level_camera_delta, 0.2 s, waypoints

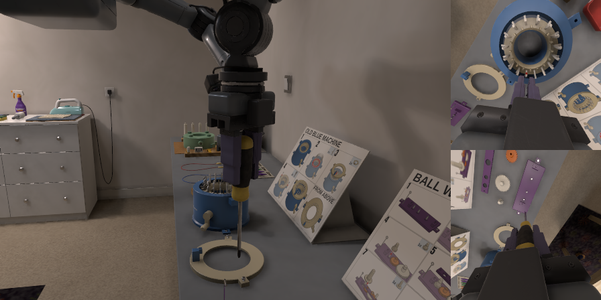R 25 151 491, 0 100 0, -74 0 -67, 30. L 25 304 980, 0 100 -1, 73 1 69, 9. Base. Camera 473, 0 23 97, 100 -1 0

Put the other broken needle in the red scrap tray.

R500500500500500500470 L500510501500500500501 B500500500
